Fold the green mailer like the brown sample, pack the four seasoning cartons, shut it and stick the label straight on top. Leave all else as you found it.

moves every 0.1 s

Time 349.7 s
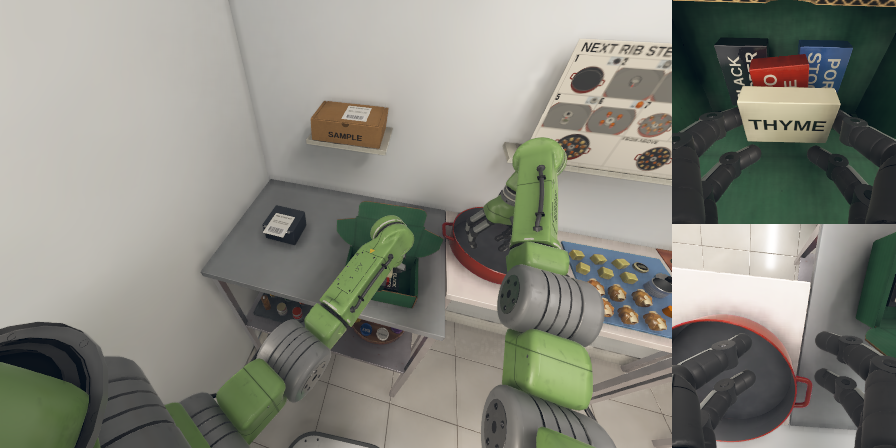C547 R604633365500600500401500514053t518466646i518535647m482536646r482465646e576585293 L537664369508591540402499522068t518544647i518461647m482472646r482530646e484617284

L499508499
Li500508499m500500501r500500499
Lt500494500m500501500r500499500
L498499499i500509499
Lr500499500
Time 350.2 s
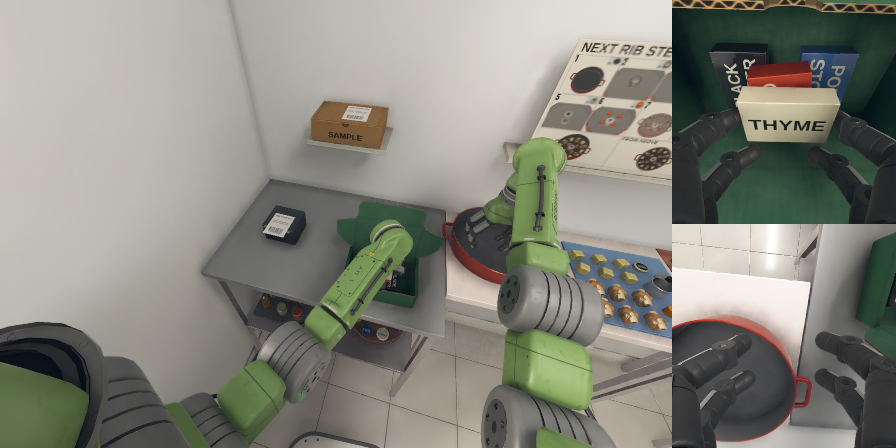C547 R604633365500600500401500514053t518466646i518535647m482536646r482465646e576585293 L538667369509591540402500522068t518544647i518460647m482472646r482530646e484617284

Lt500497500i500504500
Lt500500499i500500501m500499500r500501500
Lt500501500i500499500m500498500r500502500
Lt500502500i500499500m500497501r500503500
Lt500502501i500498500m500497501r500503500
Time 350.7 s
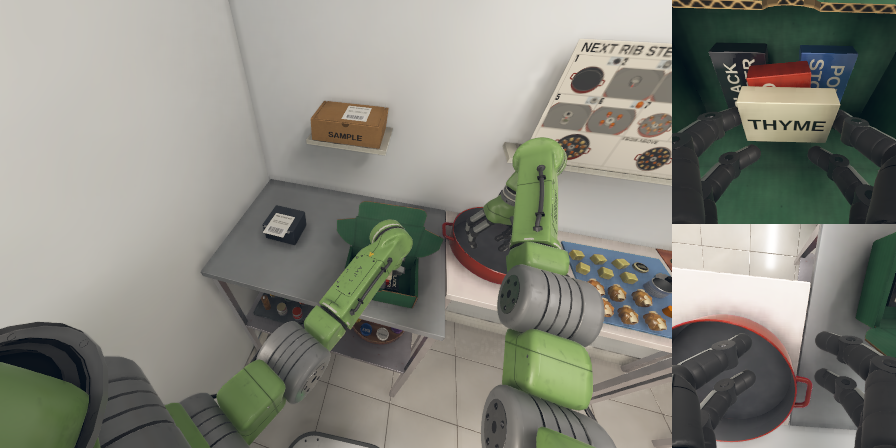C547 R604633365500600500401500514053t518466646i518535647m482536646r482465646e576585293 L537667369509591540402500522071t518546647i518459647m482470646r482531646e484617284

Lt500503500i500497500m500496500r500504500
Lt500508500i500492500m500487500r500513500
Lt500508500i500491500m500481500r500518501
Lt500505499m500483500
